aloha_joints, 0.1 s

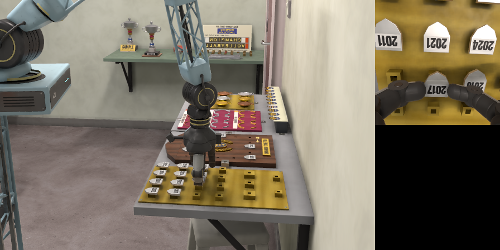R joints 14 50 11 120 -30 12 -57, 597 -36 34, 1 4 -100, 19 98 4, 29, tips 0 -28 158, 30 110 168, 0 24 160, -30 109 169. Torso joints 588. Base. Camera 469 -1408 651, 6 95 -30, 100 -7 0
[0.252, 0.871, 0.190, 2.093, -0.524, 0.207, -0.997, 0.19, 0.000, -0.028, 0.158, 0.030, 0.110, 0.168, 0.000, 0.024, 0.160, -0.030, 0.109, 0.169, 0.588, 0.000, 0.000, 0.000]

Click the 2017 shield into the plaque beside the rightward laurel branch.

[0.233, 0.849, 0.215, 2.085, -0.505, 0.240, -0.981, 0.09, 0.000, -0.025, 0.157, 0.030, 0.105, 0.171, 0.000, 0.020, 0.158, -0.030, 0.102, 0.173, 0.588, 0.000, 0.000, 0.000]
